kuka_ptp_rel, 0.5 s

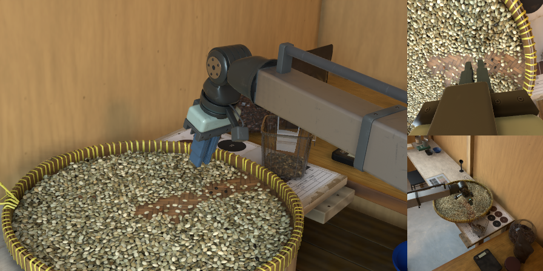R joints 13 93 148 198 1 -74 -3, 942 -202 89, 32 -5 -95, -17 -99 -1, 11. Camera 283 590 591, 58 -71 -40, -76 -65 3

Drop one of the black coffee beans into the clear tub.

PTP_REL {A1 2.35, A2 -3.29, A3 -3.8, A4 -4.4, A5 0.19, A6 7.04, A7 -0.71}
